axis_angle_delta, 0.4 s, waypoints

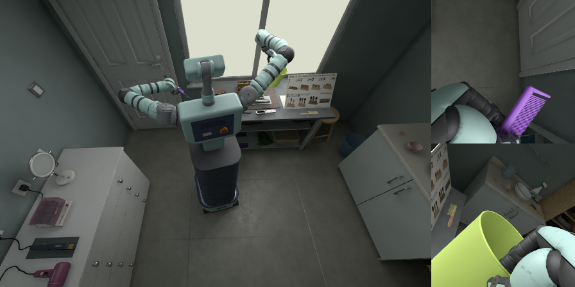R 378 -533 1236, -1 2 -100, -66 -75 -1, 0, tips 12 33 104, 16 43 105, 5 43 106. L 505 149 1077, 66 -65 -38, -2 -52 85, 0, tips 13 -32 104, 18 -41 105, 3 -42 105. Base. Camera -702 106 1996, 56 -10 -82, -23 -97 -4

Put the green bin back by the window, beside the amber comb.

right position: 0.1 0.1 0.0; rotation: -0.34 0.07 -0.94 0.3; thumb: 0.3 1.9 -0.8; index: 0.1 -1.4 -0.6; middle: -0.1 -0.9 -0.5
left position: 0.1 0.1 -0.1; rotation: -0.98 0.02 0.21 0.7; thumb: 0.2 -1.2 -0.5; index: 0.0 0.5 -0.2; middle: 0.0 0.4 -0.2
base: -5.7 -7.2 3.3
